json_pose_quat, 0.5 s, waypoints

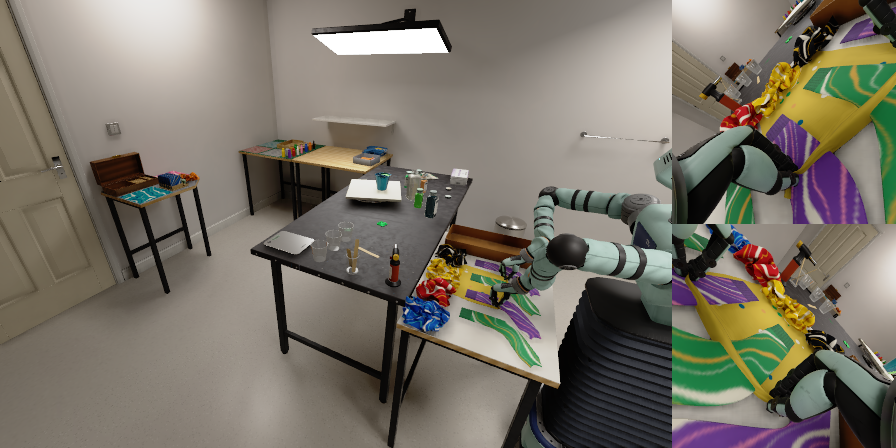R 450 -100 793, 2 0 -100, 100 6 2, 0, tips 13 29 105, 18 40 105, 4 40 105. L 473 101 793, 2 0 -100, -99 12 -2, 0, tips 12 -32 105, 18 -41 105, 4 -38 105. Base. Camera 573 1228 1615, 42 -79 -45, -88 -47 0
{"right": {"position": [0.450, -0.100, 0.793], "rotation": [0.008, 0.686, 0.728, 0.009], "gripper": 0.000, "thumb": [0.013, 0.029, 0.105], "index": [0.018, 0.040, 0.105], "middle": [0.004, 0.040, 0.105]}, "left": {"position": [0.473, 0.101, 0.793], "rotation": [0.009, -0.662, 0.749, -0.006], "gripper": 0.000, "thumb": [0.012, -0.032, 0.105], "index": [0.018, -0.041, 0.105], "middle": [0.004, -0.038, 0.105]}, "base": [0.000, 0.000, 0.000]}

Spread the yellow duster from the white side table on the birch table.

{"right": {"position": [0.447, -0.102, 0.803], "rotation": [0.011, 0.686, 0.727, 0.012], "thumb": [0.016, 0.059, 0.090], "index": [0.015, 0.022, 0.095], "middle": [0.004, 0.031, 0.100]}, "left": {"position": [0.464, 0.101, 0.804], "rotation": [0.012, -0.662, 0.749, -0.010], "thumb": [0.016, -0.062, 0.090], "index": [0.015, -0.024, 0.096], "middle": [0.005, -0.029, 0.099]}}
